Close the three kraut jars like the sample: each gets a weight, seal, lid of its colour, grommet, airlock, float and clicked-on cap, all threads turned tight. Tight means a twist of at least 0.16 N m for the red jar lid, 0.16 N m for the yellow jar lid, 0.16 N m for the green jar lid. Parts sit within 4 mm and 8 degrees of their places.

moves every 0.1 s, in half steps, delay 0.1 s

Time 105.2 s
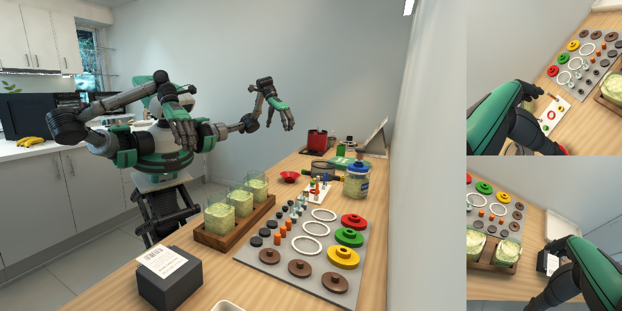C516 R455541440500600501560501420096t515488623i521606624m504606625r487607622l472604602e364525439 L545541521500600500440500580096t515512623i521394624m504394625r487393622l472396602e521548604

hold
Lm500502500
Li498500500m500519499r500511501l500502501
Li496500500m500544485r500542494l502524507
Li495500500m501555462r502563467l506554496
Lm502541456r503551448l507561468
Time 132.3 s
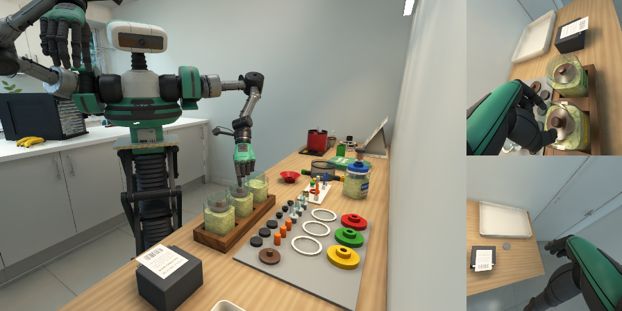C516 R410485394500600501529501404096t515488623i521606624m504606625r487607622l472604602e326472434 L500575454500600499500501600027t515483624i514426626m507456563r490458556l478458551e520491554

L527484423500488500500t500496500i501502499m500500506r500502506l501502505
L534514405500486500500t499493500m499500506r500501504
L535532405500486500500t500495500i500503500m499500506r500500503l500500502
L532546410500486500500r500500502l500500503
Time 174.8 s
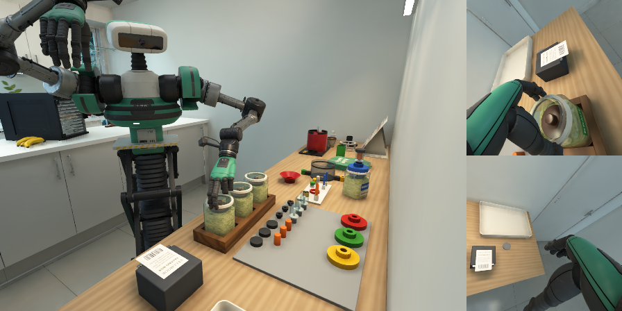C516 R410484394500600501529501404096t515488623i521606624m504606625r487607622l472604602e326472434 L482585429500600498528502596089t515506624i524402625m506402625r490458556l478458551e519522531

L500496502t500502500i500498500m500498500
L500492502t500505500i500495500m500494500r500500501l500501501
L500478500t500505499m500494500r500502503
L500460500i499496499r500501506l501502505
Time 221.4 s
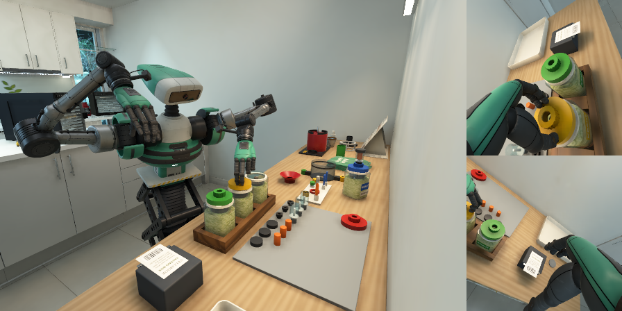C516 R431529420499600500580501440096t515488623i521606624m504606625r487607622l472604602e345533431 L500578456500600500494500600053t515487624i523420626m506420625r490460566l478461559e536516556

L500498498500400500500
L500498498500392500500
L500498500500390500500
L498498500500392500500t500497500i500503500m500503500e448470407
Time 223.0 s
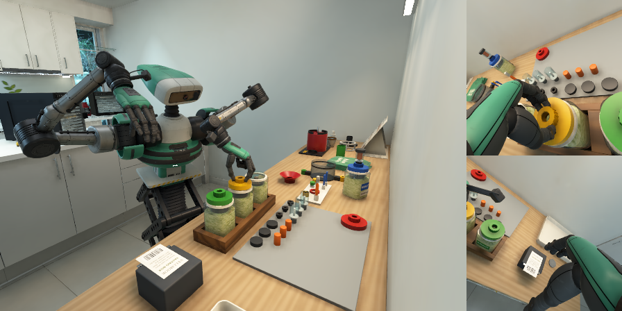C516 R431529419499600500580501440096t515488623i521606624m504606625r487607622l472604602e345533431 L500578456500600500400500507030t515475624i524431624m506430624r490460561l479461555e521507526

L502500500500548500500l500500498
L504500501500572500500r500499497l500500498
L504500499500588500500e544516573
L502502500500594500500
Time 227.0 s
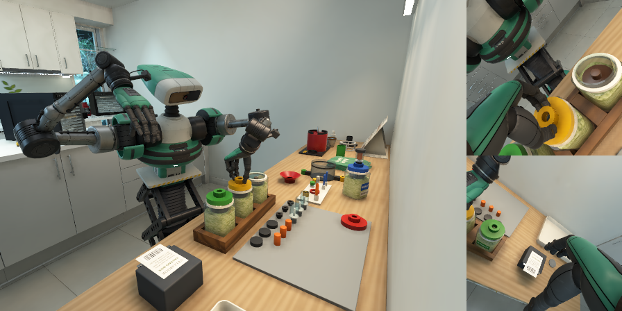C516 R431529419499600500580501440096t515488623i521606624m504606625r487607622l472604602e345533431 L500578456499600500562500422029t517475624i523430625m505430624r490457556l478458551e525533515

Lt499488497i500505499m500505498
L500502500500498500500t501500500i500499500m501500500
Lt500501500m500499500
L500502500500498500500t500501500i500498500m500498500
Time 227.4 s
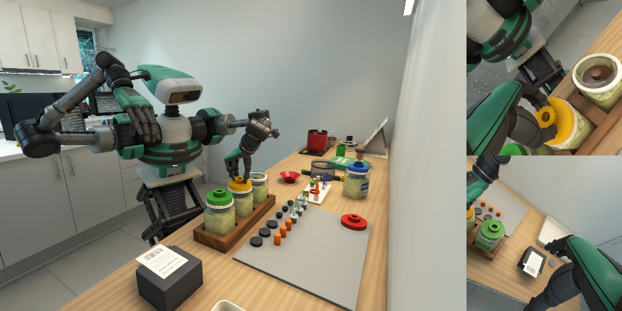C516 R431529419499600500580501440096t515488623i521606624m504606625r487607622l472604602e345533431 L500579456500600500563500422033t518476624i523429625m506429624r490457556l478458551e525533515

L500500500500484500500t499502500i500498500m500498500
L500500500500464500500t500503500i500496500m500496500
L500498500498454500500t499510500i500491501m500491501r500501502l500502504e521494532
L500498502498452500500t498509500m500493501r500502506l500501503
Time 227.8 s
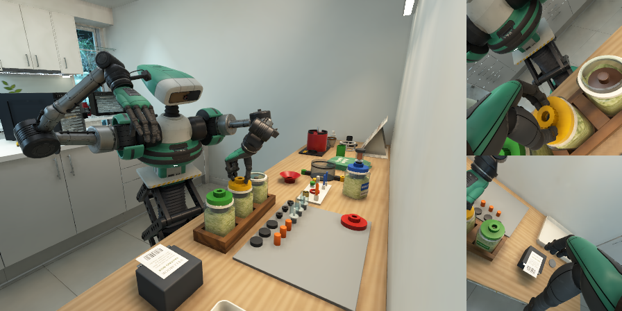C516 R431529419499600500580501440096t515488623i521606624m504606625r487607622l472604602e345533431 L500579456500600500578500438041t517480624i523425625m506424624r490457557l478459551e527533519

L500498502500452500500i500493500r500501504l501502506
L500502500500450500500t498499500i500501500m501501500r500501508l501501506
L500500500498450500500t499495500i500501500m501501500r500501505
L500498500498452502500t500488499i500505500m500504499r500501502l500500501e521494545
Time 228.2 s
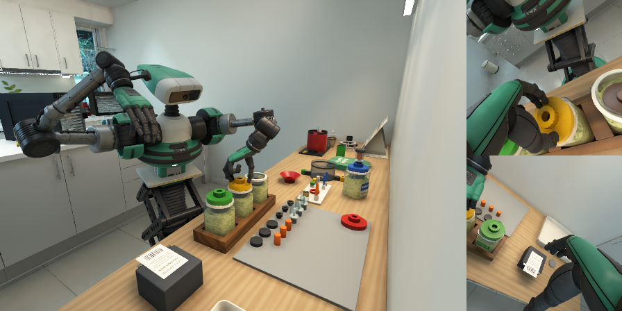C516 R431530419499600500580501440096t515488623i521606624m504606625r487607622l472604602e345533431 L500578456500600500595499470049t515484624i524420626m506421625r490460565l479461559e532533527

L500500500498464502500t501481497i499509499m500508498r500500497l500500498
L500500500500480500500t502473493i499514498m500513497
L500500500500490500500t502474492i499514497m500513497r500500497l501499497
L498498500500494500500t503474491i499514497m500512497r500500497
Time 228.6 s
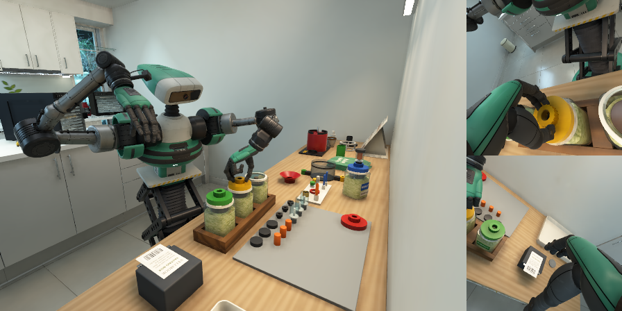C516 R431529419499600500580501440096t515488623i521606624m504606625r487607622l472604602e345533431 L500579456500600500599500488031t515473623i523427625m506428623r490460562l479461557e534532531

Lt503474491i499514497l501499498
Lt504473491i498515497m499512497r500500497l500500498
Li498514497l500500498
Lr500499497l500500498
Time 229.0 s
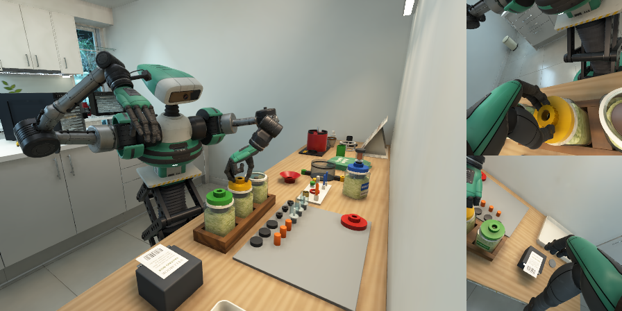C516 R431529419499600500580501440096t515488623i521606624m504606625r487607622l472604602e345533431 L500578456500600500599500490030t514473623i524428625m506429624r490460559l479460554e535532532

L498500500
L498500500500512500500l500499498
L498500500500526500500
L498500500500536500500t504472490r499499499
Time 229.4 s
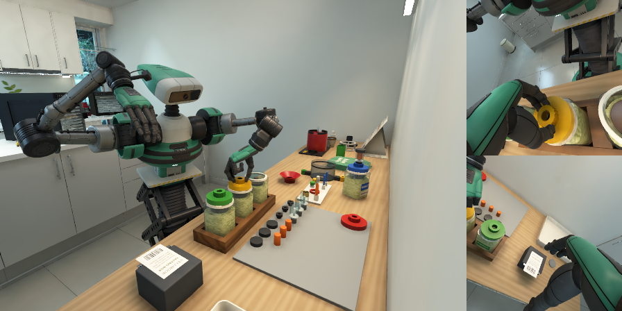C516 R431529419499600500580501440096t515488623i521606624m504606625r487607622l472604602e345533431 L500578456500600499598500481029t516473624i523428625m505430624r490459557l478459551e534533529

L498500500500538500500
L498500502502538500500
L499500504502538500500t498473490r500499499l500499500e481494469
L499500504500532500500
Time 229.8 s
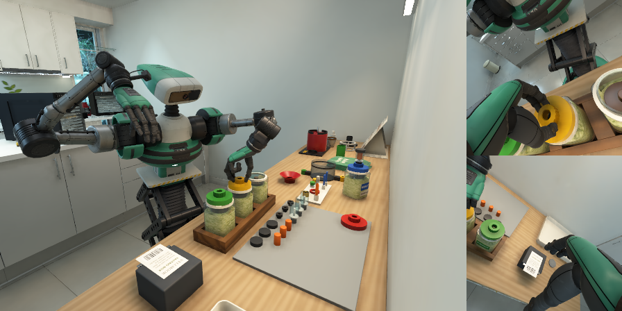C516 R431530419499600500580501440096t515488623i521606624m504606625r487607622l472604602e345533431 L500578455500600500590500456029t521473624i523427625m505431624r490458556l478459551e530533523

L501500504500524500500t495473490m501509497
L501500504502518500500
L500498502500500500500
Lt494473490
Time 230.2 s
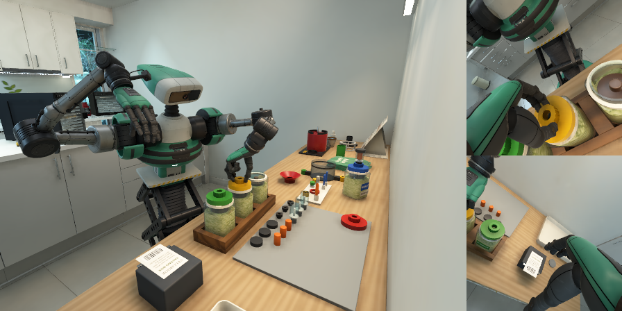C516 R431530419499600500580501440096t515488623i521606624m504606625r487607622l472604602e345533431 L500578455500600500585500448029t520473624i523427625m505431624r490457556l478458551e529533521

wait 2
Lt494473490m501510496
Lt496476492i500513497m501509497
Lt497489497i500506499m501504499
Lt500501500i499500500m500499500
Lt500501500i499499500
Lt500501500i500498500m500498500
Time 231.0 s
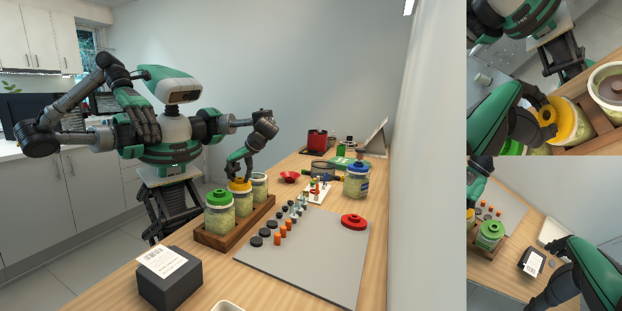C516 R431529419499600500580501440096t515488623i521606624m504606625r487607622l472604602e345533431 L500578455499600499586500449033t520475624i522426625m505429624r490457556l478458551e529533521

Lt499501500i500498500m500498500
Lt499503500i500496500m500496500
Lt497513500i500491500m501489500r500500503l501502503
Lt497512500i501493500r500501504l500501503
Lt497508500i501497500m501495500r500502507l500501504
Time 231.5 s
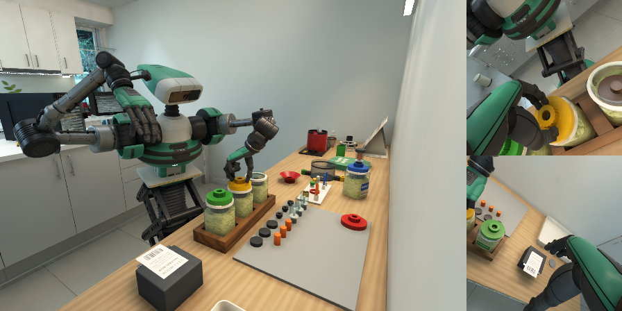C516 R431529419499600500580501440096t515488623i521606624m504606625r487607622l472604602e345533431 L500578455499600499586500448052t517485624i523418625m505419625r490458558l478459553e529533521

Lt498503500i501501500r500501504l500501502
L500486500m501501501r500500504l501502504
L500468500i501500500m500500501r500500502l501501504
L506454501500494500500t499501500i500499500r500500502
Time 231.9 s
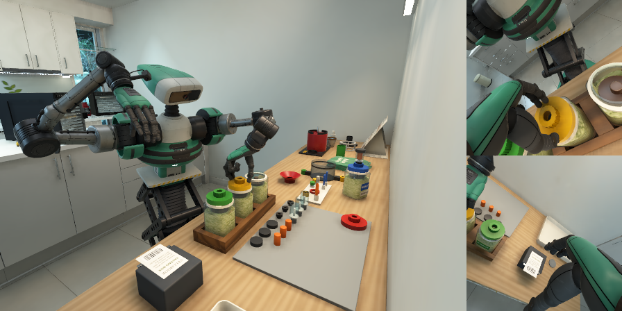C516 R431530419499600500580501440096t515488623i521606624m504606625r487607622l472604602e345533431 L500576455499600499586500448055t516488624i524419625m506418625r490459563l478461557e529533521

L518452500500486500500m500499500r500500502
L530464498500476500500l500500501e505482515
L538482494500466500500r500501501e510490518
L542496495500462500500r500501501e514496526
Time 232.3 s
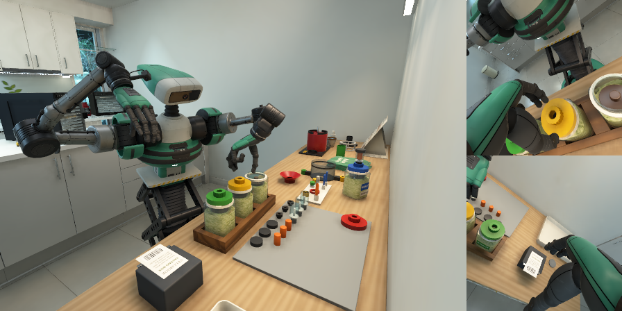C516 R431530419499600500580501440096t515488623i521606624m504606625r487607622l472604602e345533431 L506568455500600499593500463056t515489624i524418625m506417625r490459565l479461559e530529524

L540502496500462500500
L538504496498462500500
L540510496500462500500
L544510495500462500500
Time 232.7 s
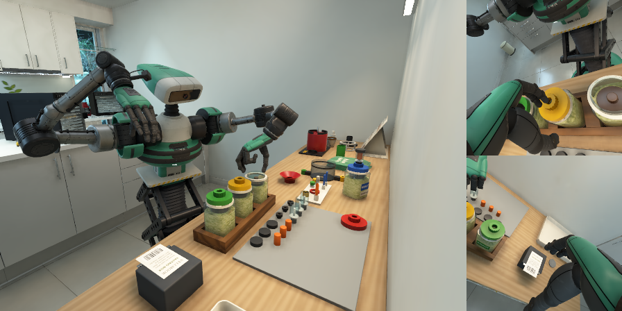C516 R431529419499600500580501440096t515488623i521606624m504606625r487607622l472604602e344533431 L514569453500600499600500491056t515489624i524418625m506417625r490460566l478461559e533530529

L546512495500462500500
L548514494498462500500
L550516496498462500500e512500526
L550518496500462500500
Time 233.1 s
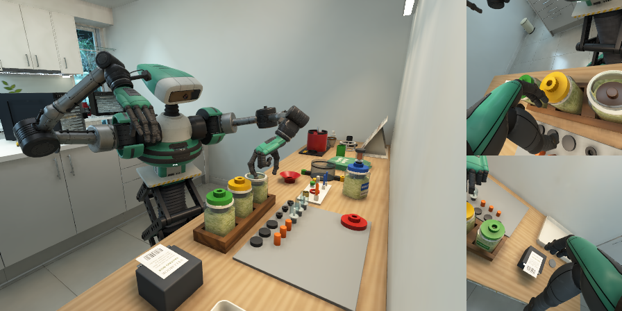C516 R431529419499600500580501440096t515488623i521606624m504606625r487607622l472604602e344533431 L525572452500600499598501520056t515489624i524418625m506417625r490460566l478461559e536531535

L548516494500462500500
L546516495500462498500
L544518495500462498500
L542518495500462500500
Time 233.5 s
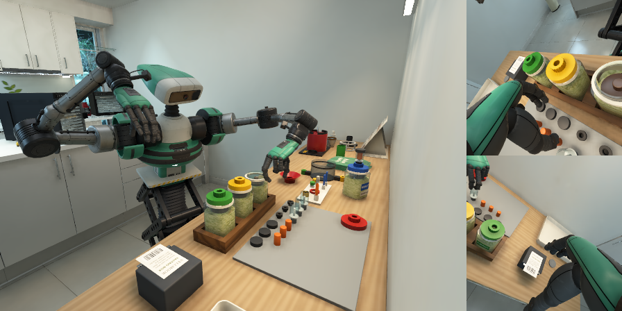C516 R431529419499600500580501440096t515488623i521606624m504606625r487607622l472604602e345533431 L534575451500600500590500543056t515489624i524418625m506417625r490460566l478461559e537532538

L544516495498462500500
L544516495498462500500
L544516495500462500500e504498520
L542516495500462500500
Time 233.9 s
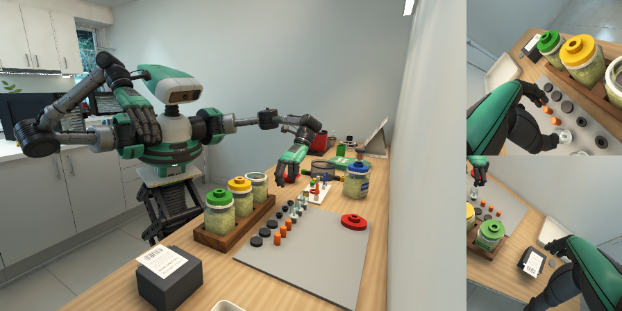C516 R431530419499600500580501440096t515488623i521606624m504606625r487607622l472604602e345533431 L544580449500600500572500570056t515489624i524418625m506417625r490460566l478461559e539534543

L544516495500462498500
L544516495500464498500
L544516495500462500500
L544518495500462500500
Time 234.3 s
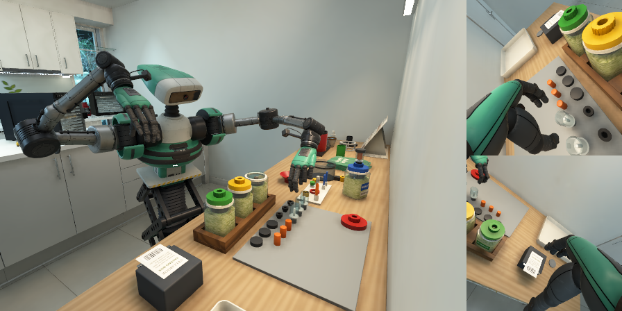C516 R431529419499600500580501440096t515488623i521606624m504606625r487607622l472604602e345533431 L554583448500600500549500587056t515489624i524418625m506417625r490460566l478461559e540534546

L542518495498462500500
L542516495498462498500e502492508
L542516495500462498500e499492506
L544514495500462498500e500496500
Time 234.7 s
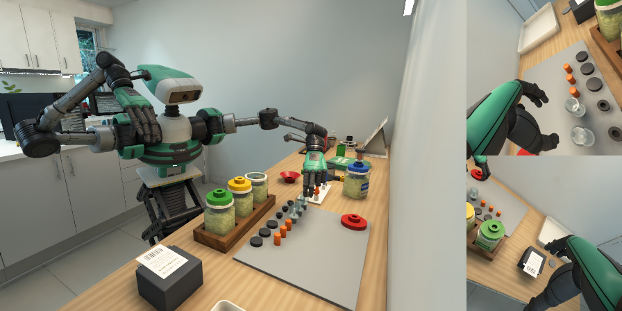C516 R431529419499600500580501440096t515488623i521606624m504606625r487607622l472604602e345533431 L563587447500600500523500597056t515489624i524418625m506417625r490460566l478461559e540534548

L544516495500462500500e500500498
L543516493500462500500e499500494
L543516493500462500500e498498490
L543516493498462498500e498496490
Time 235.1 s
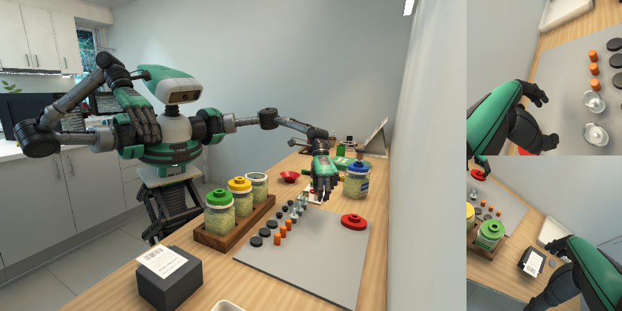C516 R431529419499600500580501440096t515488623i521606624m504606625r487607622l472604602e345533431 L573591446500600500494500600056t515489624i524418625m506417625r490460566l478461559e540534546

L542516495498462498500e498494488
L544516497500462500500e495496485
L544516495500462500500e495498476
L544518495500462498500e493496477
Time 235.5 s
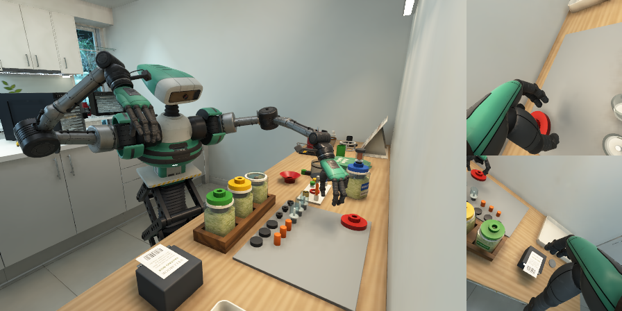C516 R431529419499600500580501440096t515488623i521606624m504606625r487607622l472604602e345533431 L582595445500600500467500594056t515489624i524418625m506417625r490460566l478461559e539533543

L543516493500462498500e492496469
L543514493500462500500e489502466
L542514495500462500500e491514467
L542516495500462498500
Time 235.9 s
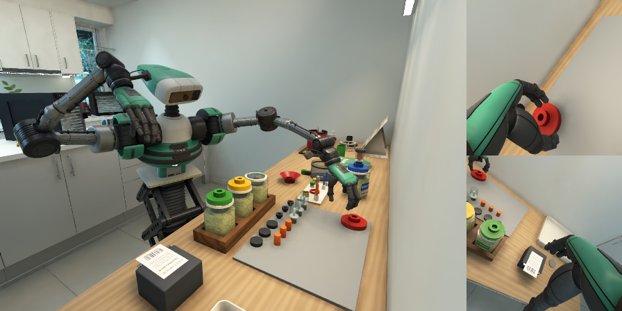C516 R431529419499600500580501440096t515488623i521606624m504606625r487607622l472604602e345533431 L591599443500600500441500581056t515489624i524418625m506417625r490460566l478461559e537534536

L544518495500462498500
L542514493500464500500
L536514495500468500500
L526510497500476498500
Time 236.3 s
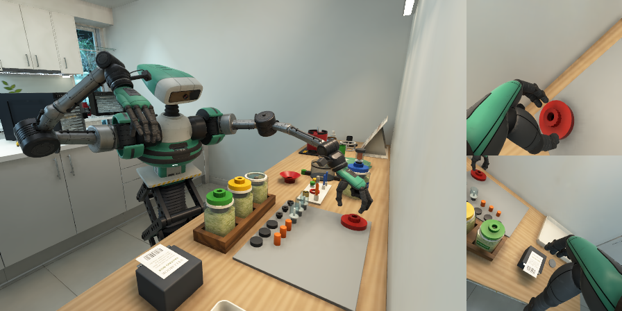C516 R431530419499600500580501440096t515488623i521606624m504606625r487607622l472604602e345533431 L600602442499600500422500563056t515489624i524418625m506417625r490460566l478461559e533539526

L516506499500486498500
L508502500500494500500
hold
hold
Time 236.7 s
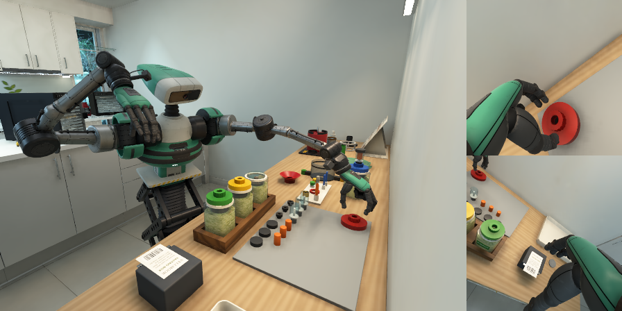C516 R431529419499600500580501440096t515488623i521606624m504606625r487607622l472604602e345533431 L602603442500600500418500558056t515489624i524418625m506417625r490460566l478461559e531542523

L500510500
L500520500
L498528500
L500526500
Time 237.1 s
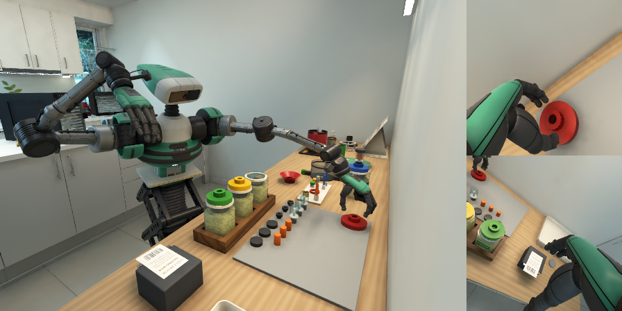C516 R431529419499600500580501440096t515488623i521606624m504606625r487607622l472604602e345533431 L602607442500600500418500558056t515489624i524418625m506417625r490460566l478461559e531544522

L500522500
L500518500500498498500
hold
L498504500502500500500
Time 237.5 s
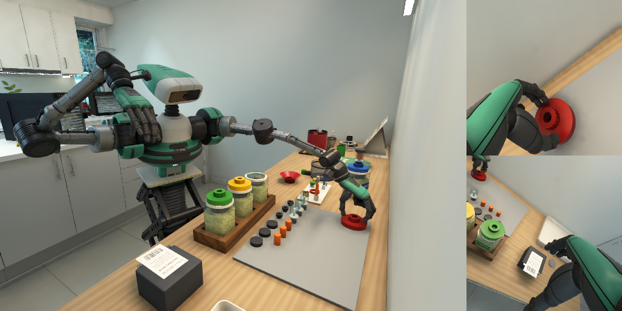C516 R431529419499600500580501440096t515488623i521606624m504606625r487607622l472604602e345533431 L602611442500600500418501557056t515489624i524418625m506417625r490460566l478461559e530546521

hold
Lt500497500i500503500m500503500
Lt500491500i500508500m500509500
Lt500488500i500512500m500512500
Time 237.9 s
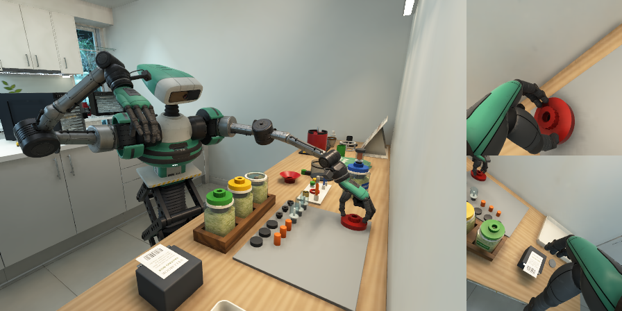C516 R431529419499600500580501440096t515488623i521606624m504606625r487607622l472604602e345533431 L602611442500600500418500557050t515486624i524421626m506421626r490460566l478461559e530546521

Lt500489500i500512500m500512500
L500498500t500498500i500502500m500502500
Lt501490498i499504499m500505498r500500498l500500499
Lt502478494i499509497m500509496r500500497l501500497
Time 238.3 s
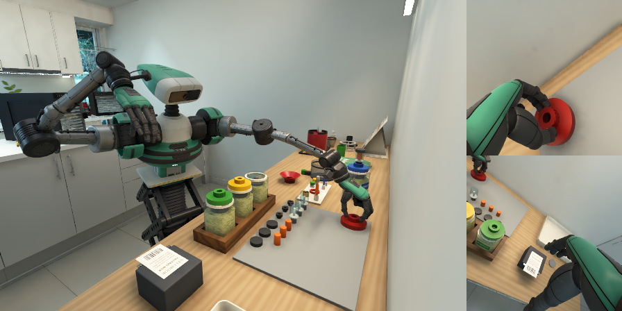C516 R431529419499600500580501440096t515488623i521606624m504606625r487607622l472604602e345533431 L602611442500600500418500557034t515478624i524429625m506429625r490460566l478461559e530546521

Lt503471491i498514496m499514495
L500496500t502474491r500500497l501499497
L500480500t502472491i498516496m499516495r500500497l501500498
L496460503l500500498
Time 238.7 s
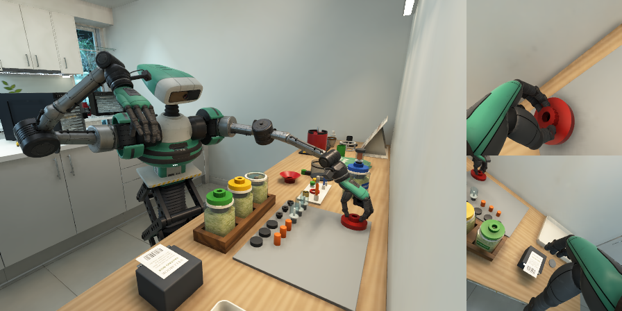C516 R431530419499600500580501440096t515488623i521606624m504606625r487607622l472604602e345533431 L602610441500600500418500557030t515475624i523430625m505430625r490460562l479460556e530545521

L484442510498494500500r500500497l500500498
L465432517500486500500i499515496l500500498e526434558
L439438531500474502500t502473491i499514496m501513495r500499497l500499498e527438572
L418450539500466502500t502474492i499513497l500499498e522450577
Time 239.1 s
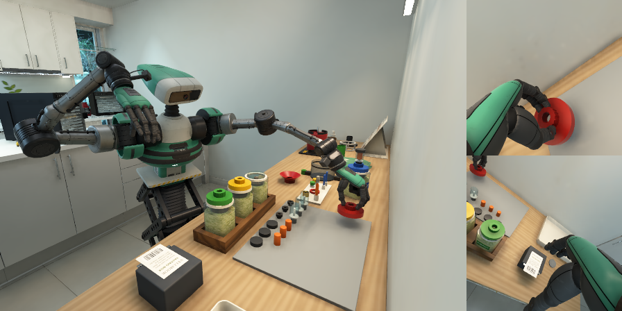C516 R431530419499600500580501440096t515488623i521606624m504606625r487607622l472604602e345533431 L595597445500600500413500548030t515476624i524431625m506431625r490460559l479460553e535533533

L409454543500464500500t502476493i498512497m500512496r500499498e512448567
L407456544500462500500r500499498l500499499
L407458544500462502500t501477493i498511497m499511496l500499499
L409458543500462502500t501478494r499499499
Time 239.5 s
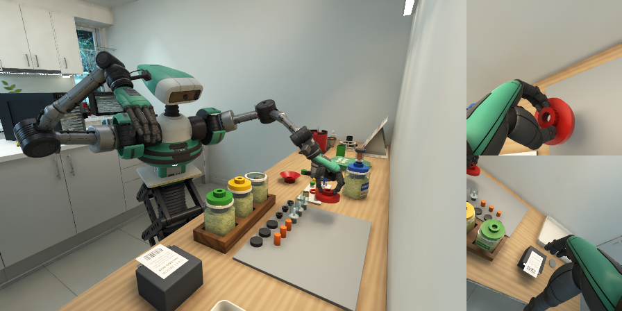C516 R431529419499600500580501440096t515488623i521606624m504606625r487607622l472604602e345533431 L576587454501600499403501523030t515476624i523431625m506431625r490459556l478459551e537523545

L409458543502462502500t501479494r499498499e491464516
L407458544503462504500e488462511
L405458544503462504500e487466507
L407458544502462502500t502477493e486468503
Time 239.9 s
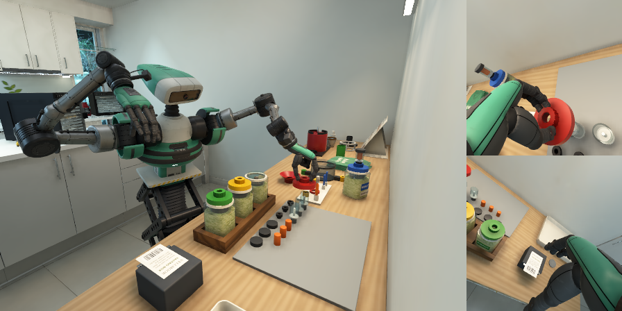C516 R431529419499600500580501440096t515488623i521606624m504606625r487607622l472604602e345533431 L559580463501600499400501499030t515476624i523431625m506431625r490457556l478458551e535517548

L407460544502462502500
L407460542500462502500t502475493i499512497m500512496e481464496
L405470544503462504500e480466492
L403478545503462504500e481472488
